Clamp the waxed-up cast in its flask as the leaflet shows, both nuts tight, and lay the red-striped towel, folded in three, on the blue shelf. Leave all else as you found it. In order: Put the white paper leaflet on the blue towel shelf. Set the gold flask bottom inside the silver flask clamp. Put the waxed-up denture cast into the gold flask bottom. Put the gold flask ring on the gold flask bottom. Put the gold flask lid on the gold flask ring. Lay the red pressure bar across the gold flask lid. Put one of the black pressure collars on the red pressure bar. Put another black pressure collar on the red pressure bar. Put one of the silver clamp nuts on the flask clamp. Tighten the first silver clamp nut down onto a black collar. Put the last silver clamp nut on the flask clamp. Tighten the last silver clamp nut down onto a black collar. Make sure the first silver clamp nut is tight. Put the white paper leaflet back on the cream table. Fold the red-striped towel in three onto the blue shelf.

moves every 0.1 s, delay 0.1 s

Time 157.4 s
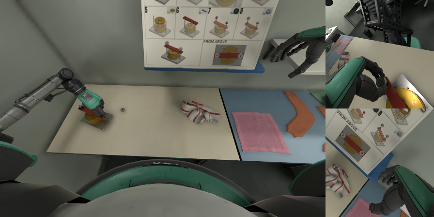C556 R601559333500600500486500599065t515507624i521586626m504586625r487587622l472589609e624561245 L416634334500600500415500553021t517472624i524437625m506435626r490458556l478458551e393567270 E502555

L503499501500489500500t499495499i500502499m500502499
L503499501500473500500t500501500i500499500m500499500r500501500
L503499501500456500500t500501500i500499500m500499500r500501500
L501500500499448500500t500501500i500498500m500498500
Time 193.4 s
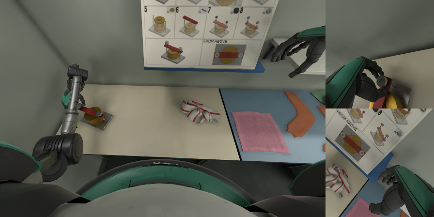C556 R601559333500600500486500599065t515507624i521586626m504586625r487587622l472589609e624561245 L385634346500600500589500545026t515473624i524432625m506433625r490460565l479461558e426590274 E502555

L499499500500537500500t500498500i500501500m500501500
L500499499500549500500t501491498i499503499m500503499r500500498l500499499e474510452
L500499499500554500500t500484495i499506498m500506497r500500497l500500497
L500499500501555500500t501482495i499507498m500507497l501500497
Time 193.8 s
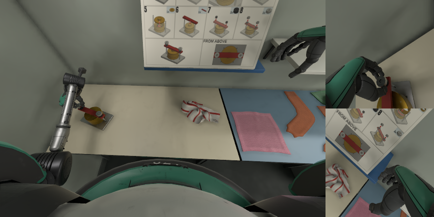C556 R601559333500600500486500599065t515507624i521586626m504586625r487587622l472589609e623561245 L385634346500600499600500492023t516472624i523433625m506434625r490460565l479461559e420594262 E502555

L500499501501555500500t500483495i499509498m499507498r500500497l501499497
L500498501501554500500r500500497l501499498e462482462
L501498501500555500500t500484495l500500498
L501499501500555500500r500500497l500500498
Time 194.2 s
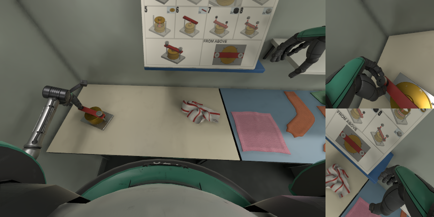C556 R601559333500600500486500599065t515507624i521586626m504586625r487587622l472589609e624561245 L385634346499600499565500424021t515470624i523433625m506435625r490460561l479460555e406590244 E502555

L502499501501555499500
L502499500501552499500t502484495r500499497l500499498
L501499500501549499500e479474511
L501499501500548499500
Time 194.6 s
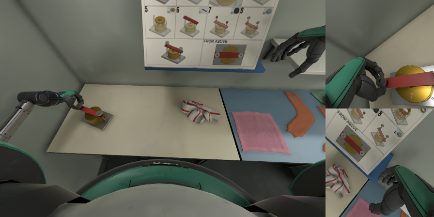C556 R601559333500600500486500599065t515507624i521586626m504586625r487587622l472589609e624561245 L385634346499600499493499400021t513470624i523434625m505435625r490459558l479460553e391576239 E502555

L502499501500549499500t503484495r500499498l500499498
L502498501500546499500
L502498501501530499500
L503498500r499499499
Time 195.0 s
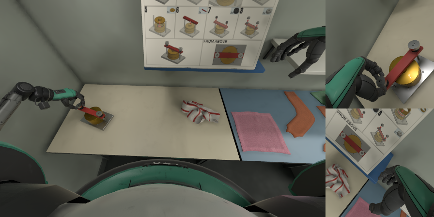C556 R601559333500600500486500599065t515507624i521586626m504586625r487587622l472589609e624561245 L384634346499600500434499425021t515471624i523435625m505436625r490458556l478459551e389572250 E502555

hold
hold
L503498500499496500500t501488497i500505499m500504499
L503499500499490500500t500496499i500501499m500501499
